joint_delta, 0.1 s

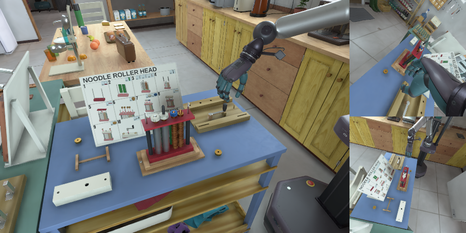R joints 52 26 31 85 16 45 -50, 582 -182 227, 1 2 -100, 96 26 1, 34, tips 15 22 124, 21 71 126, 4 72 125, -13 72 122, -28 74 110. Torso joints 606. Base. Camera 914 416 645, -14 -78 -61, -98 20 -3

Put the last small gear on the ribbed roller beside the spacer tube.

R533553481470496496464501t500500500i500500500m500500500r500500500l500500500 B500500500
